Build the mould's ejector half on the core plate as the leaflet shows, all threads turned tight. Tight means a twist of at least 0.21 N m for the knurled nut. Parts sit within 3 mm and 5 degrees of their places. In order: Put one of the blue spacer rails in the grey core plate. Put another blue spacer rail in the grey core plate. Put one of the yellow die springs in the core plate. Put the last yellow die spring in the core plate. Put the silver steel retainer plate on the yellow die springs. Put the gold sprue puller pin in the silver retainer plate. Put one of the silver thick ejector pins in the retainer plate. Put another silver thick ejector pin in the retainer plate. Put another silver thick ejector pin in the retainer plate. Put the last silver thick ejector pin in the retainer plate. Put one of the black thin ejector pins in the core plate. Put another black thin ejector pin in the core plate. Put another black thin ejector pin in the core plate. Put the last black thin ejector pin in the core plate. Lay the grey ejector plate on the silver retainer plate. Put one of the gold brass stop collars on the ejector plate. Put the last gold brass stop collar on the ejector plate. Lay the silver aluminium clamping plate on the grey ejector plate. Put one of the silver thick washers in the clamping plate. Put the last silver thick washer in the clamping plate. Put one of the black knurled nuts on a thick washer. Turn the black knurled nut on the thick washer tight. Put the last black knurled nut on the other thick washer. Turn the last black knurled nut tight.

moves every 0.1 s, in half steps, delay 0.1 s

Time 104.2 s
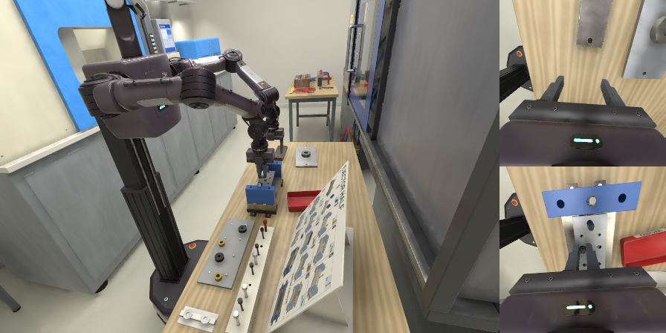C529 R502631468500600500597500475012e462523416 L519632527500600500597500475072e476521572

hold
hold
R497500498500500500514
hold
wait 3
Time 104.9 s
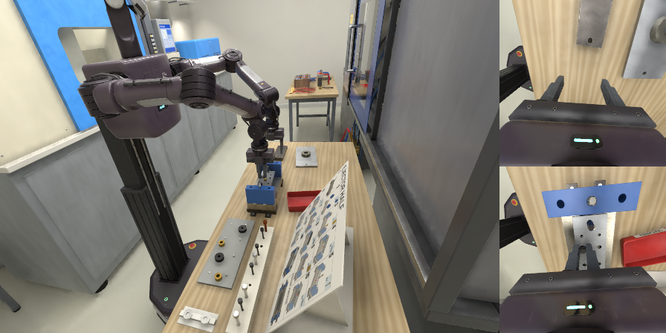C529 R501631468500600500597500475017e462523416 L519632527500600500597500475072e476521572

hold
R497492498
R497478498
R497460490
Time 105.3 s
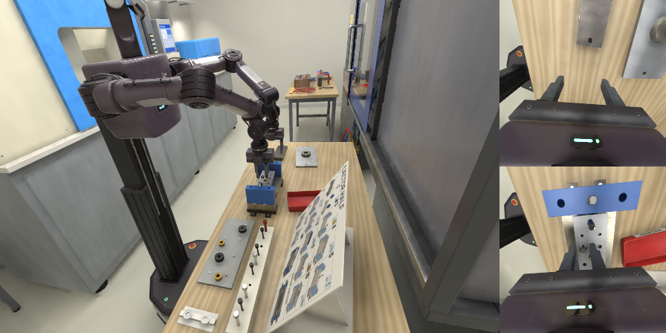C529 R501631467500600500597500475026e462523416 L519632527500600500597500475072e476521572

R495444478
R492442455
R489452430
R487464410e474468433
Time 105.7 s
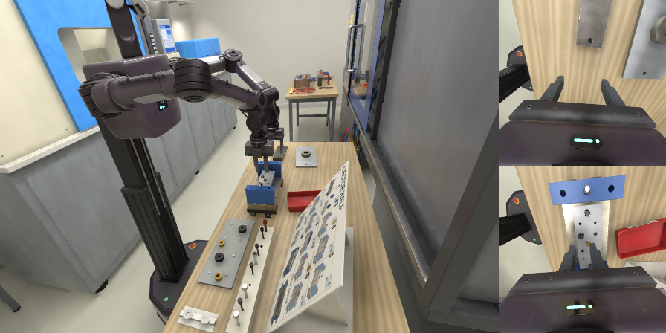C529 R501620462500600500597500475026e460516409 L519632527500600500597500475072e476521572

R486472402500502500500e468470431
R487482400
R487492400
R487500400
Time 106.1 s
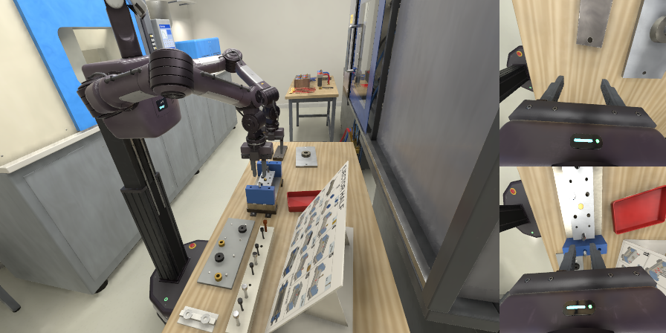C529 R499614441500600500597500474026e453510392 L519632527500600500597500475072e476521572

R486510399
R486516399e463500453
R486518399500502500500e466504460
R487516400e462524455
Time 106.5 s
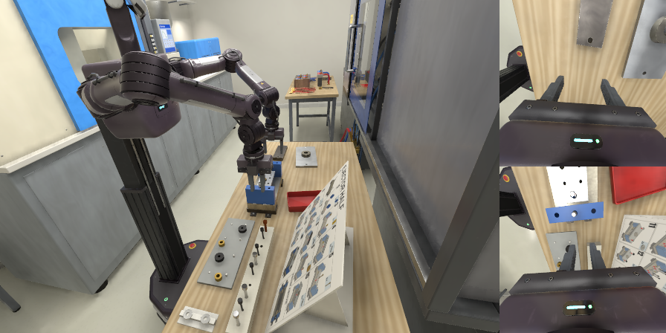C529 R496616419500600500597500475026e444510379 L519632527500600500597500475072e476521572

R487518400e462530457
R486518399e463530463
R486518399e465528467
R487518400
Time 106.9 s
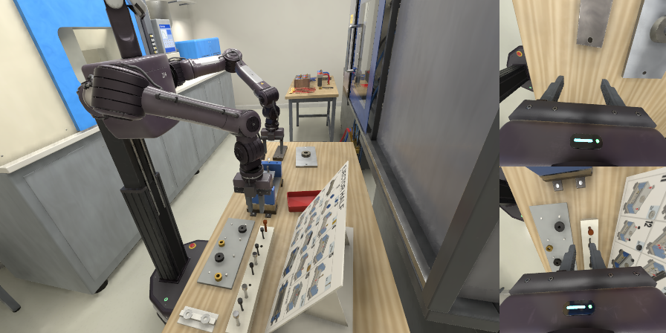C529 R494620397500600501596500474026e434515369 L519632527500600500597500475072e476521572

R489520402498502499500e474522482
R487524413e483526486
R489526430
R493532454
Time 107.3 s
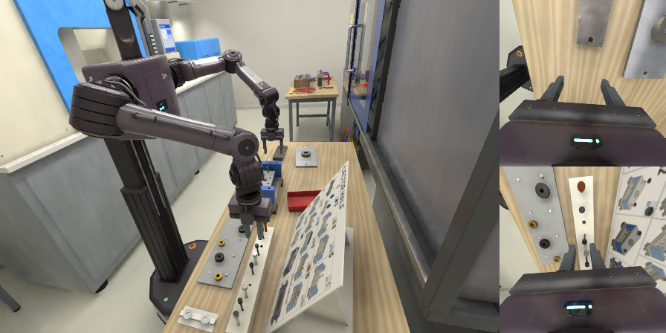C529 R491625375500600500596500473026e426520363 L519632527500600500597500475072e476521572

R495538478
R499530494
R499520502
R498510503
